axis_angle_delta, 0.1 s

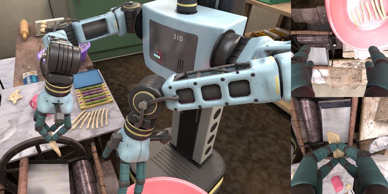R 533 -55 814, 34 -13 -93, 87 -32 37, 0, tips 18 -11 131, 19 4 132, -19 6 132, -19 -10 132. L 470 172 800, 31 -13 -94, 38 92 0, 112, tips 19 66 131, 19 -66 131, -19 -66 131, -19 66 131. Base. Camera 633 437 1259, -54 -58 -61, -73 68 -1

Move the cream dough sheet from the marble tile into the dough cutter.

right position: -0.4 2.9 -4.3; rotation: 0.67 0.72 0.18 0.9; thumb: 0.0 0.5 -0.2; index: 0.0 -0.8 -0.4; middle: 0.0 -0.8 -0.4; ring: 0.0 0.8 -0.3
left position: 0.0 0.0 0.0; rotation: 0.78 0.60 -0.14 0.1
